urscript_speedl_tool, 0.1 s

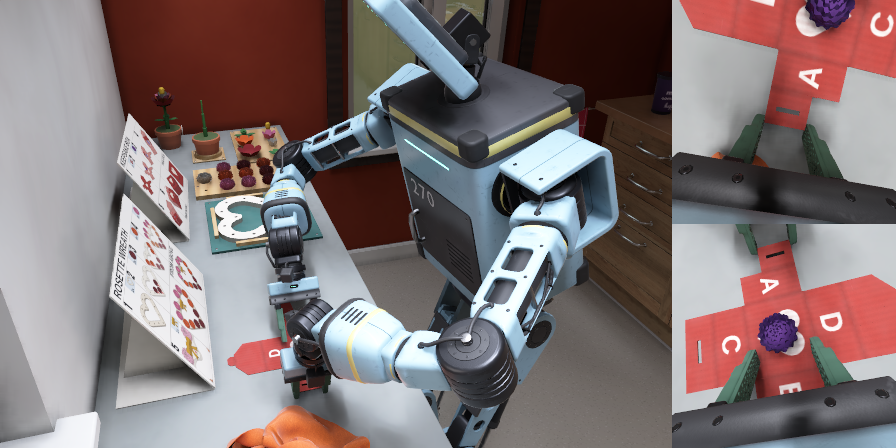R -95 843 998, 14 81 -56, -97 0 -25, 62. L -65 845 835, -7 97 24, 97 1 25, 47. Base. Camera 860, -1 49 87, 100 2 0

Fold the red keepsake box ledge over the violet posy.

speedl(in_tool([0.000, 0.000, 0.000, 0.00, 0.00, 0.00]), a=5) # right
rq_move(111) # right
speedl(in_tool([0.001, 0.000, -0.003, -0.02, -0.04, 0.00]), a=5) # left
rq_move(163) # left
set_base([0.000, 0.000, 0.00])
